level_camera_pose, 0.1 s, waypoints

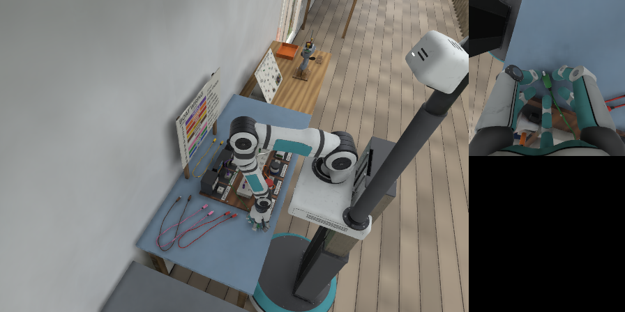R 181 1361 725, 0 100 0, -69 0 72, 42, tips 0 -29 147, 28 -9 147, 17 24 146, -17 23 146, -28 -9 146. Base. Camera 2196, 3 76 65, 100 -4 0
R545840431500600500431500572042t500500500i500500500m500500500r500500500l500500500 B500500500

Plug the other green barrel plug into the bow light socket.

R545844431500600500432500573042t500501500
